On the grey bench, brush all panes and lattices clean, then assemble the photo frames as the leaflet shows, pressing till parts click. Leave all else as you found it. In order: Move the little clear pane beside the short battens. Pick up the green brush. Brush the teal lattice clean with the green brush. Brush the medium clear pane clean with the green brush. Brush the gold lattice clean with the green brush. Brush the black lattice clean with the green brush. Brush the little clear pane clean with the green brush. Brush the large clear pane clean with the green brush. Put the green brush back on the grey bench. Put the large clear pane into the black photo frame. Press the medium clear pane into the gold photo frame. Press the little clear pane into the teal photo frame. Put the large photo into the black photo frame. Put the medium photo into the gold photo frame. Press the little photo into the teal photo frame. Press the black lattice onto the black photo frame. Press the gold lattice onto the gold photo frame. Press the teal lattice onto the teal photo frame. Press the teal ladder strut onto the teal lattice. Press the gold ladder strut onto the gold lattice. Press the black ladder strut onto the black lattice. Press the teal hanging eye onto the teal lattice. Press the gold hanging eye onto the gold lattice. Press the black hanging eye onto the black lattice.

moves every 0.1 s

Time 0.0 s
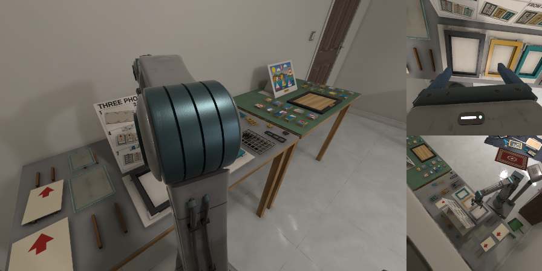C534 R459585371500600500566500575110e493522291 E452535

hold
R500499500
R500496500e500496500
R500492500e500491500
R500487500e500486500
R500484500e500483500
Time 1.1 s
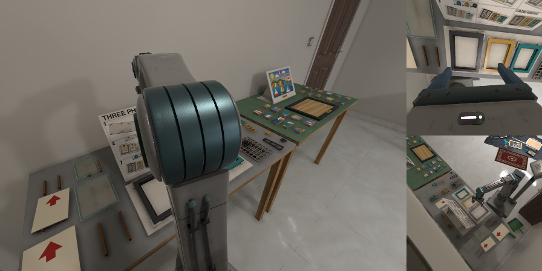C534 R459583371500600500566500575110e493521291 E452535

R500478500e500478500
R500478500e500478500
R500478500e500478500
R500479500e500478500
R500479500e500478500
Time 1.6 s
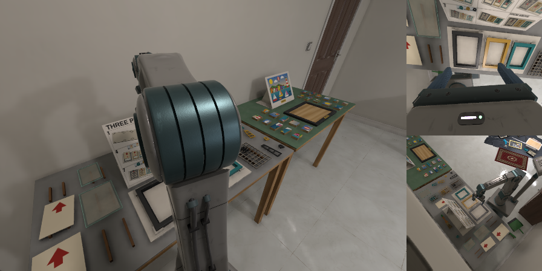C534 R459583371500600500566500575110e493521291 E452535

R500479500e500478500
R500478500e500478500
R500479500e500478500
R500477500e500478500
R500478500e500478500
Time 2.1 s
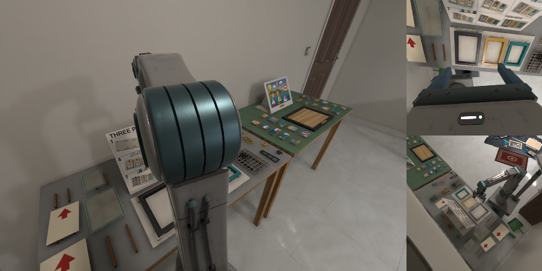C534 R459583371500600500566500575110e493521291 E452535

R500479500e500478500
R500478500e500478500
R500478500e500478500
R500478500e500478500
R500478500e500478500
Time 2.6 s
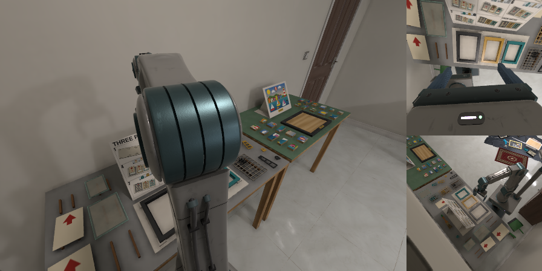C534 R459583371500600500566500575110e493522291 E452535

R500477500e500478500
R500478500e500478500
R500479500e500478500
R500480500e500478500
R500479500e500478500
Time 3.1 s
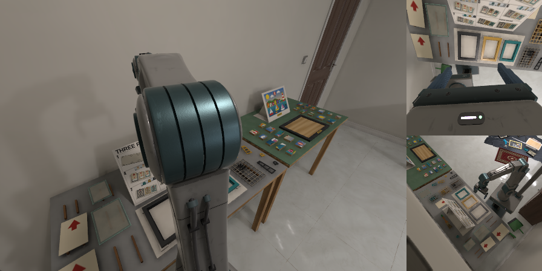C534 R459583371500600500566500575110e493522291 E452535

R500477500e500478500
R500477500e500478500
R500478500e500478500
R500479500e500478500
R500481500e500478500
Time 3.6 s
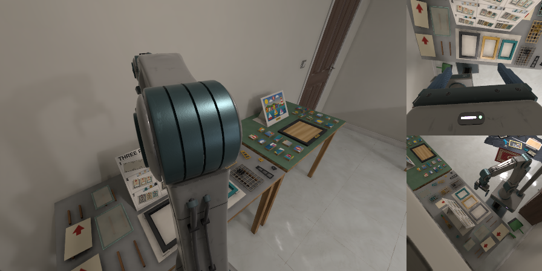C534 R459583371500600500566500575110e493522291 E452535

R500485500e500479500
R500489500e500484500
R500493500e500492500
R500497500
hold
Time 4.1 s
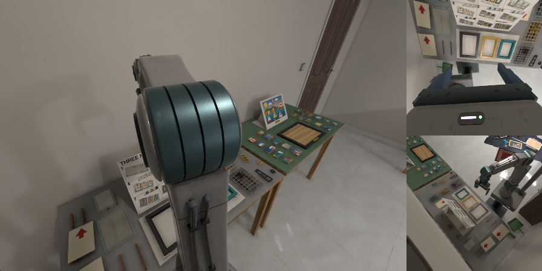C534 R459585371500600500566500575110e493522291 E452535

hold
hold
E512508
E538525
E572547
E604567
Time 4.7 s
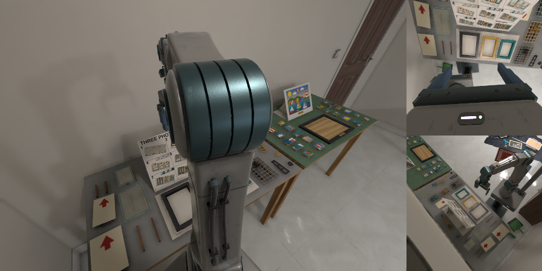C540 R484583377500600500578500563110e503520292 E462541

E622579
E622579
E603567
E569545
hold
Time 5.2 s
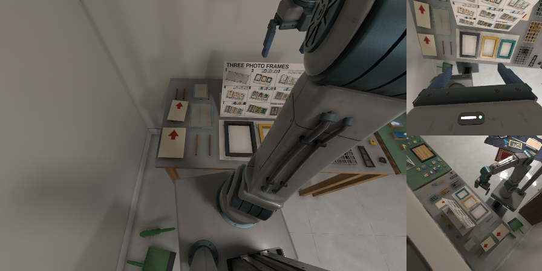C560 R560577369500600500599500514110e533514286 E492561

hold
hold
hold
hold
hold
R506504516502512503500
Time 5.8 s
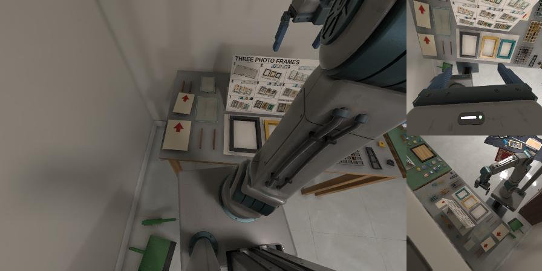C561 R564577368500600500599500510110e535514285 E494562

R511508532504525505500
R515511542504531506500
R514510542505531506500
R514509540506530506500
R514510540506530506500
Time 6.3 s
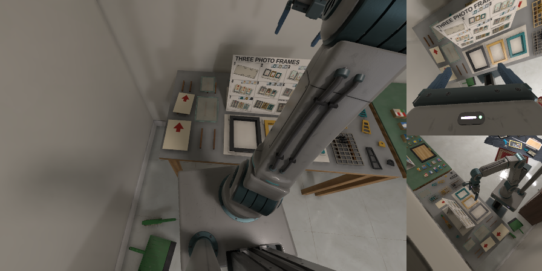C561 R571582389491599511590512458110e542517300 E494562

R515510541505531507500
R515510541505531507500
R515509541506531506500
R515509541506530506500
R515509541506530506500
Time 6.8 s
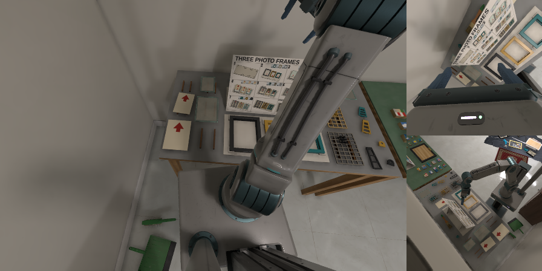C561 R578587410489596525553527419110e548523315 E494562

R515509541505531506500
R516509540505531506500
R516509540506531506500
R516510541506530506500
R516509541506530505500
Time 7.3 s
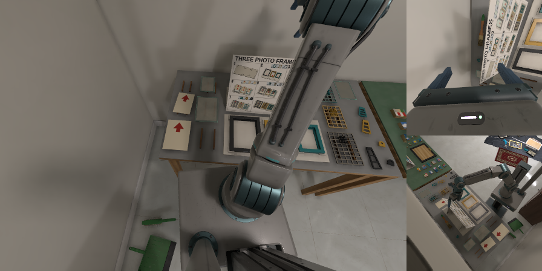C561 R585591429495593536505536407110e551532329 E494562

R516509541505530505500
R515508537505529505500
R510506524504519504500
hold
hold
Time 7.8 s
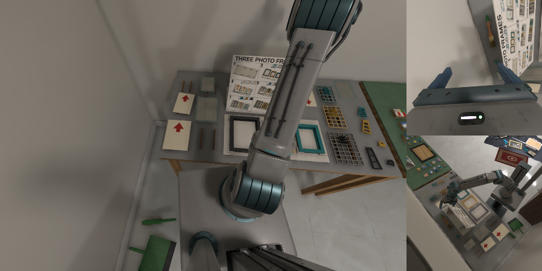C561 R591595444503591542467540415110e552541340 E494562

hold
hold
hold
hold
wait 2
R478503485498488497500
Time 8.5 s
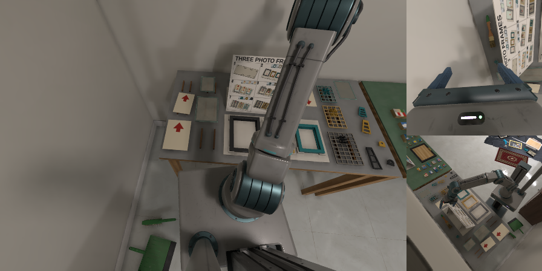C561 R591595443503591542468541415110e551541339 E494562

R456506469496476495500
R442506460495469494500
R443507460495469493500
R444510461494469493500
R444509460494469494500
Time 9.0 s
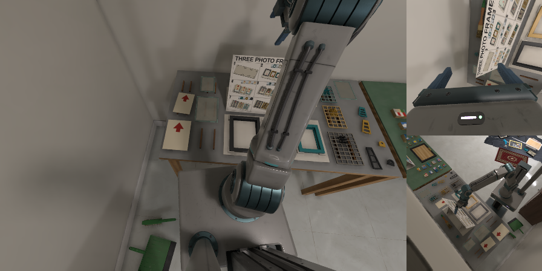C561 R565599425494594534517535408110e542527323 E494562

R444508460494469494500
R445508461494469494500
R445509461494469494500
R445508460495469494500
R445508460495469494500
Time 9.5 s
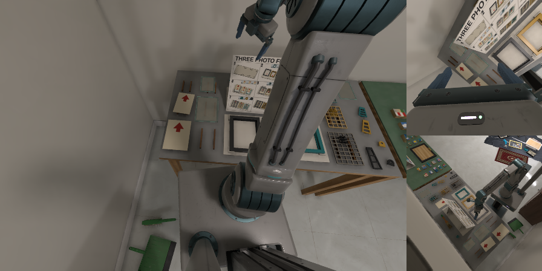C561 R537603404490597521567523429110e535519309 E494562

R446508461494469494500
R446508461494470494500
R446508461495470494500
R446508460495469494500
R446508460494469494500
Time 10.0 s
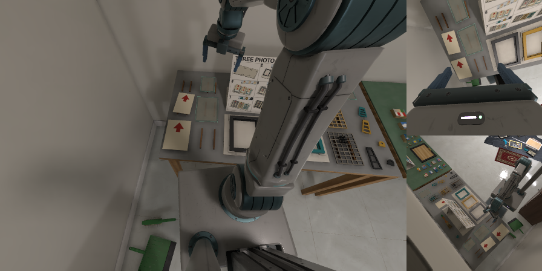C561 R509607384493599508596509475110e529516299 E494562

R447508461494469493500
R451508464495472494500
R468505477497482496500
R488502491
hold
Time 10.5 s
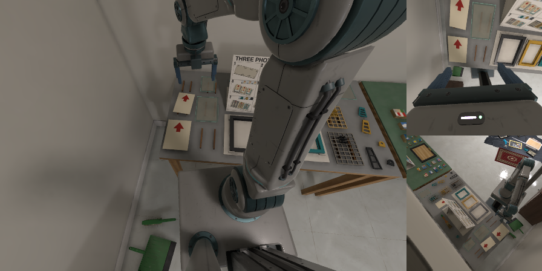C561 R490610369501600500599499513110e525516297 E494562

hold
R500500500500500501500
hold
B500500498
B501500493
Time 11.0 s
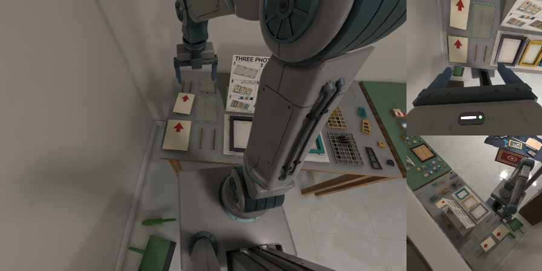C561 R490610369500600500599500513110e525516297 E494562

B502500484
B502500474
B503500466
B504500458
R501500500 B505500451
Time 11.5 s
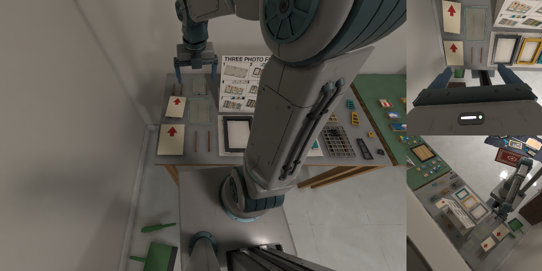C561 R490610369500600500599500513110e525516297 E494562

R501500501 B505500444
B505500438
B506500432
B507499427
B508499422
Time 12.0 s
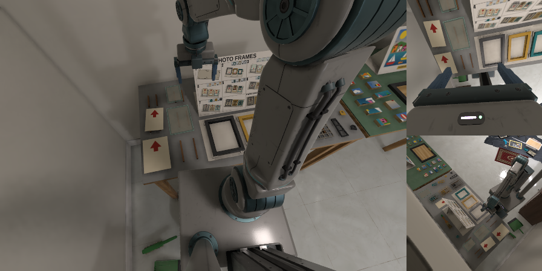C561 R490610370500600500599500513110e525516297 E494562

R501500500 B508499418
B508499415
B508499413
B508499412
B508499412
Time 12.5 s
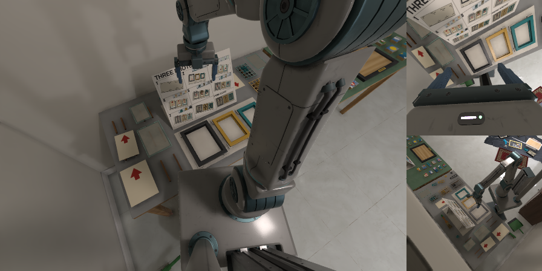C561 R491610369500600500599500513110e525516297 E494562

B508499412
B508499413
B508499415
B507499419
B507499423
